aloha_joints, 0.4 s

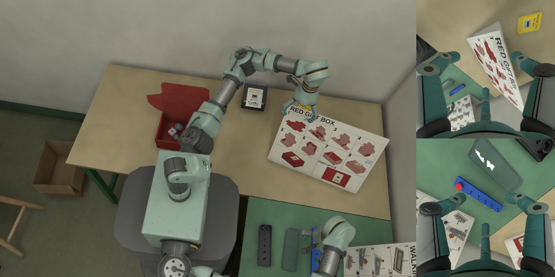R joints 91 16 -90 86 -125 109 122, 527 -39 905, 0 0 -100, -4 100 0, 79, tips 0 -48 147, 41 24 147, -41 24 147. L joints 121 69 -98 96 -130 140 53, 426 446 1075, 0 0 -100, 22 98 0, 101, tips 0 59 147, 51 -29 147, -51 -29 147. Torso joints 313. Base. Camera 148 -317 2163, -5 48 -88, 99 12 0
[2.113, 1.199, -1.717, 1.682, -2.272, 2.444, 0.917, 0.71, 0.000, 0.059, 0.147, 0.051, -0.029, 0.147, -0.051, -0.029, 0.147, 1.585, 0.287, -1.574, 1.509, -2.177, 1.910, 2.134, 0.56, 0.000, -0.048, 0.147, 0.041, 0.024, 0.147, -0.041, 0.024, 0.147, 0.313, 0.000, 0.000, 0.000]

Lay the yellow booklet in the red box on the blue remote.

[2.151, 1.213, -1.815, 1.346, -2.395, 2.452, 0.812, 0.71, 0.000, 0.058, 0.147, 0.050, -0.029, 0.147, -0.050, -0.030, 0.146, 1.585, 0.287, -1.574, 1.509, -2.177, 1.910, 2.133, 0.56, 0.000, -0.048, 0.147, 0.041, 0.024, 0.147, -0.041, 0.024, 0.147, 0.313, 0.000, 0.000, 0.000]
